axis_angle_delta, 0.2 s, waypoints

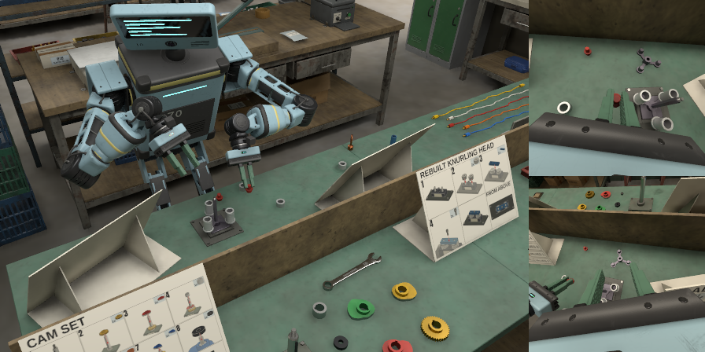R 559 -164 313, 65 27 -71, 39 -92 1, 46. L 526 53 142, 68 -17 -71, -24 -97 0, 12. Base. Camera 1640 -552 1130, -69 41 -60, 51 86 0

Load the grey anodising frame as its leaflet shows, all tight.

right position: 0.2 -0.4 1.7; rotation: 0.13 -0.08 -0.99 1.2
left position: -4.6 -8.5 0.8; rotation: -0.01 0.00 -1.00 12.9; gripper: 0.0
base: 0.0 0.0 0.0
